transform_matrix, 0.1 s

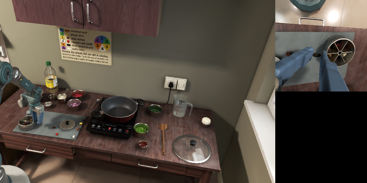R 555 -146 80, 10 12 -99, 62 77 16, 23. Base. Camera -802 -441 1142, 81 -24 -54, -25 -97 5
matrix: -0.780 0.617 0.105 0.555 0.625 0.771 0.117 -0.146 -0.009 0.157 -0.988 0.080; gripper: 0.023
base: 0.000 0.000 0.000

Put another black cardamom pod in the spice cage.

matrix: -0.807 0.585 0.086 0.569 0.591 0.798 0.121 -0.107 0.002 0.149 -0.989 0.083; gripper: 0.022
